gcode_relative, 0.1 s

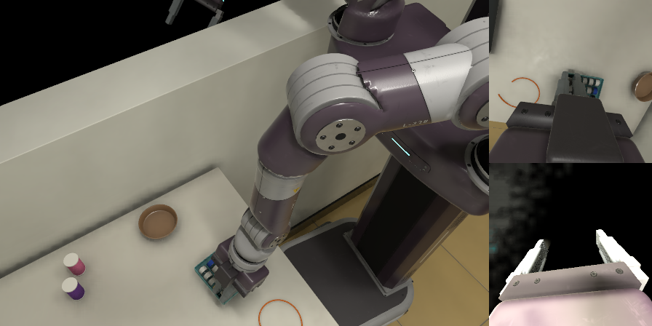R 305 -543 213, 64 23 -73, 62 -71 32, 94. L 478 77 63, 37 2 -93, 27 -96 9, 11. Camera 563 338 856, -26 -54 -80, -90 43 1

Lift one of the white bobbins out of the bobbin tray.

T2 G91 G1 X-2.3 Y9.4 Z-3.4 A1.8 B0.9 C0.0 S8.3
